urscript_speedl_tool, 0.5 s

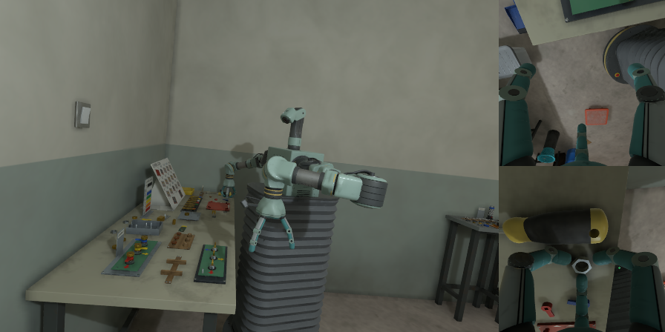R -114 489 2071, 0 100 0, 86 0 -51, 36, tips 0 -26 132, 23 13 132, -22 13 132. L 96 337 877, 0 100 0, -39 0 92, 142, tips 0 82 147, 71 -41 147, -71 -41 147. Base. Camera 488, 1 11 99, 99 -11 0

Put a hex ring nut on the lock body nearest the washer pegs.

speedl(in_tool([-0.001, 0.001, 0.001, 0.00, 0.00, 0.00]), a=5) # right
rq_move(212) # right
set_thumb([0.000, 0.012, 0.001]) # right
set_index([-0.012, -0.005, 0.001]) # right
set_middle([0.013, -0.006, 0.000]) # right
speedl(in_tool([0.000, -0.001, 0.000, 0.00, 0.00, 0.00]), a=5) # left
rq_move(0) # left
set_thumb([0.000, 0.000, 0.000]) # left
set_index([0.000, 0.000, 0.000]) # left
set_middle([0.000, 0.000, 0.000]) # left
set_base([0.000, 0.000, 0.000])
